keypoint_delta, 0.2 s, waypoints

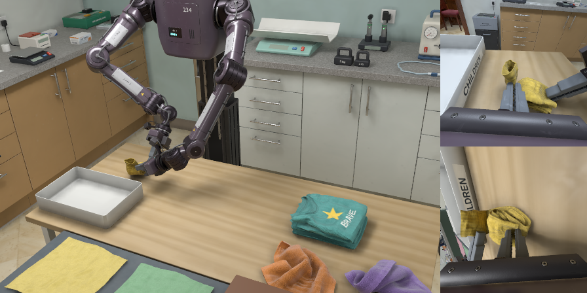R -330 957 1672, -36 71 -61, 36 71 61, 5. L -361 930 1589, -78 41 48, 53 1 85, 2. Base. Camera 985, -2 47 88, 100 5 0

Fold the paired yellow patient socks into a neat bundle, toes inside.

R500500500498497497501503503 L501500501505501504497495499 B500500500
